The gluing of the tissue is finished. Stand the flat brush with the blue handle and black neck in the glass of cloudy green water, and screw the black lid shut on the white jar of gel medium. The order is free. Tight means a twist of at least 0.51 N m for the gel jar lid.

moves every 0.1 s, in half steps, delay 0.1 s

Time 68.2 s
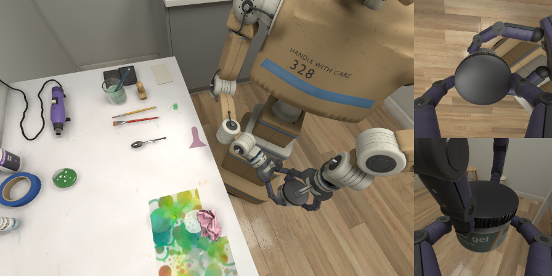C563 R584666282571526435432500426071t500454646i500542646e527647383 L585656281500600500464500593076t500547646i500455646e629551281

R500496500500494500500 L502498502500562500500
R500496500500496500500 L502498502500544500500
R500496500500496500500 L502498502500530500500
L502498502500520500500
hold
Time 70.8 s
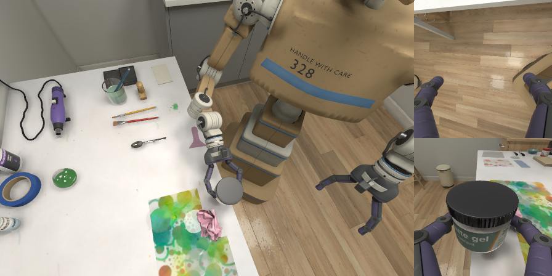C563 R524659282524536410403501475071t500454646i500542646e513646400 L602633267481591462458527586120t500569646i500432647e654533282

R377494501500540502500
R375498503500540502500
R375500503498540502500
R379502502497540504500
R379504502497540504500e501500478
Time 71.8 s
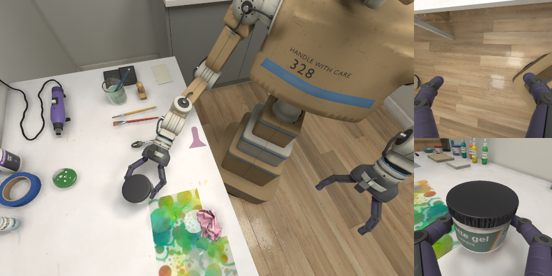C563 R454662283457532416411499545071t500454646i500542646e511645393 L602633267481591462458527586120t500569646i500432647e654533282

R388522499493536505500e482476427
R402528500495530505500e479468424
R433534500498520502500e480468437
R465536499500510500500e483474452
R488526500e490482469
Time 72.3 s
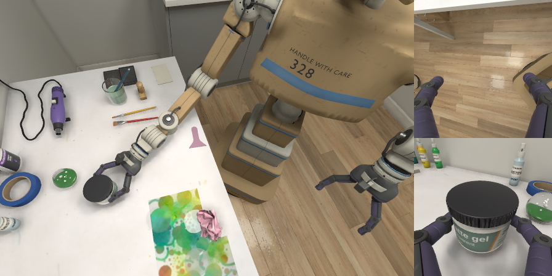C563 R425670284434526429427501568071t500454646i500542646e506638377 L601633267481591462458527586120t500569646i500432647e654533282

R498514502e494486480
Re497492487
hold
R504498501500502500500
hold
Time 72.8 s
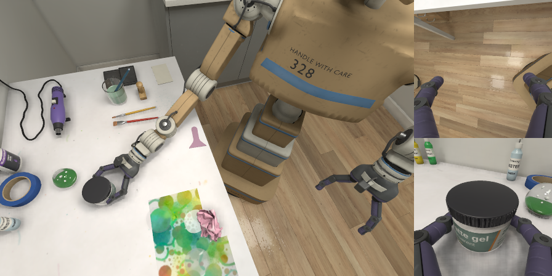C563 R423674284433526431428500569071t500454646i500542646e505636373 L602633267481591462458527586120t500569646i500432647e654533282

R504496501500500500500
hold
hold
L504498501500498500500
hold
L504498501
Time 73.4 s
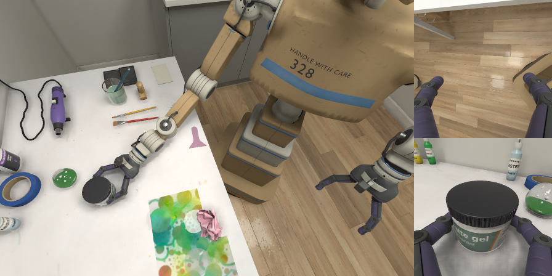C563 R423674284433526431428500570071t500454646i500542646e505636373 L602633267482591462457527586120t500569646i500432647e654533282

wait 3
Rt500518498i500473495
R504496503t500499500i500500501
Rt500498500i500502500
R507494507t500496500i500503500
R520486520t500491500i500511500
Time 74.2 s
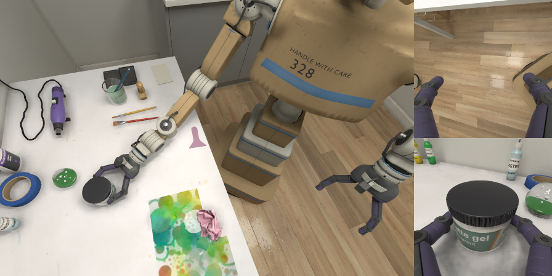C563 R423674284433526431428500570077t500451646i500545647e505636373 L602633266482591462457527586120t500569646i500432647e654533282

R537474538500500498500t500483500i500523499e525536558
R549452551507500493500t500486500i500518499e527538577
R554430554515500487500t500492500i500510499e522528572
R551414549520500480500t500499500e507512546
R543408541524500474500
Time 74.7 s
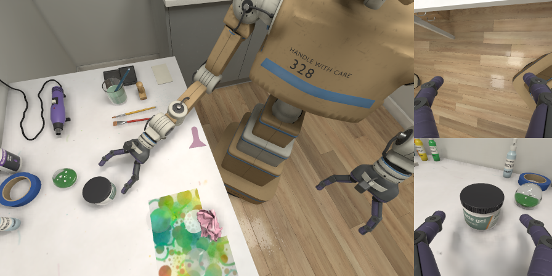C563 R435663295435537434428500570112t500435646i500564646e511644389 L602633267482591462457527586120t500569646i500432647e654533282

R530422531523500478500
R520442522518500483500
R512464513510500490500
hold
hold
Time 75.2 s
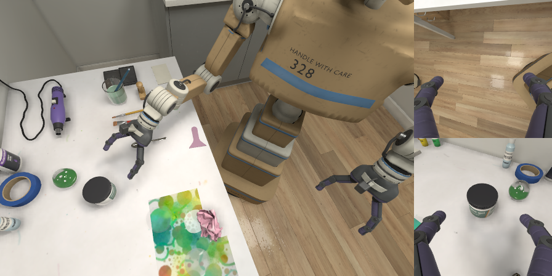C563 R441649302442556441429500570112t500436646i500564646e510644388 L602633266482591462457527586120t500569646i500432647e654533282

hold
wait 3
R504496501
hold
R502496500
hold
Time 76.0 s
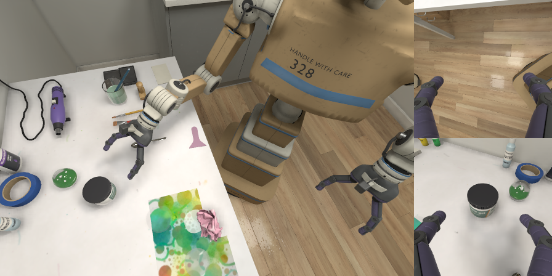C563 R441649302442556441429500570112t500436646i500564646e510643388 L602633267482591462457527586120t500569646i500432647e654533282

hold
hold
hold
hold
hold
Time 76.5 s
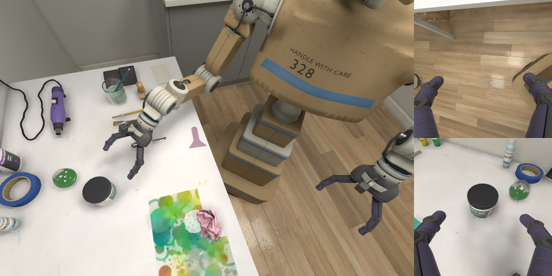C563 R441649301442556441429500570112t500436646i500564646e510643387 L602633267482591462457527586120t500569646i500432647e654533282

hold
hold
hold
hold
hold
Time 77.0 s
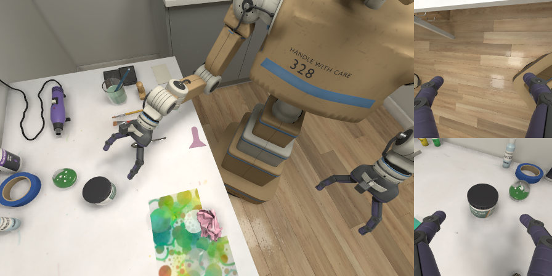C563 R441649301442556441429500570112t500436646i500564646e510643387 L602633267482591462457527586120t500569646i500432647e654533282

done
